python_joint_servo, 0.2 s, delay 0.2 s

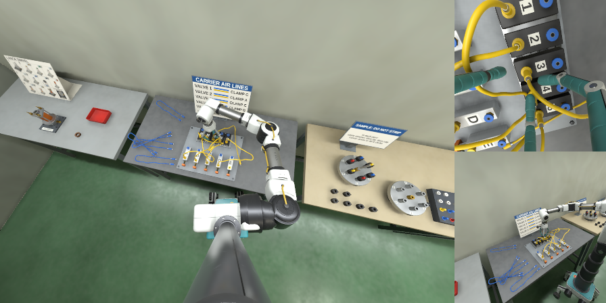R joints 75 8 -84 70 -110 92 -59, 552 77 120, 5 -8 -100, 50 -86 10, 43, tips 0 -46 200, 17 10 199, -16 9 199. Torso joints 501. Base. Head -2 69. Camera 34 -6 1140, 36 -1 -93, -4 -100 0
arm.servo_j([1.308, 0.142, -1.459, 1.221, -1.928, 1.598, -1.033])
arm.gripper.move(0.043)
arm.move_thumb(0.000, -0.046, 0.200)
arm.move_index(0.017, 0.010, 0.199)
arm.move_middle(-0.016, 0.009, 0.199)
torso.move(0.501)
base.move(0.000, 0.000, 0.000)
head.move(-0.037, 1.200)

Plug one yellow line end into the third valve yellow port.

arm.servo_j([1.398, 0.150, -1.415, 1.264, -1.860, 1.694, -1.014])
arm.gripper.move(0.045)
arm.move_thumb(0.000, -0.046, 0.199)
arm.move_middle(-0.016, 0.010, 0.199)
